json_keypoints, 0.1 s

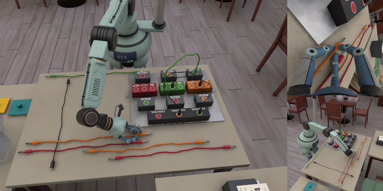R 626 100 19, -12 76 -64, 81 45 38, 18, tips 0 -15 146, 16 9 147, -15 9 147. Base. Camera 1131 138 884, -65 -1 -76, -3 100 1
{"arm": {"points": [640.1, 9.7, 95.9, 610.1, 91.6, 11.3, 641.0, 109.0, 25.9], "thumb": [0.0, -15.5, 146.1], "index": [16.0, 9.3, 146.9], "middle": [-14.8, 9.4, 146.7]}, "base": [0.0, 0.0, 0.000]}

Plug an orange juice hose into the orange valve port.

{"arm": {"points": [640.7, 9.9, 93.2, 610.3, 91.4, 8.2, 642.1, 109.4, 23.2], "thumb": [0.0, -18.2, 146.8], "index": [15.7, 8.9, 146.4], "middle": [-15.8, 9.3, 146.5]}, "base": [0.0, 0.1, 0.000]}
